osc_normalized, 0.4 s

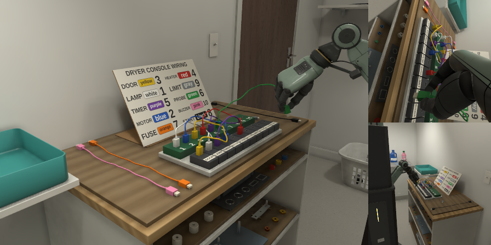R 158 -398 1005, -36 -35 -86, 82 -56 -12, 3, tips 19 39 148, 22 69 150, 8 54 75, -13 51 67. Base. Camera 1099 -77 1267, -74 -59 -32, -62 79 0

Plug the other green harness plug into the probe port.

[-0.072, -0.341, 0.259, -0.259, 0.047, 0.687, 1.00, 0.000, 0.000, 0.000, 0.000, 0.000, 0.000, 0.000, 0.000, 0.000, 0.000, 0.000, 0.000, 0.000, 0.000, 0.000]
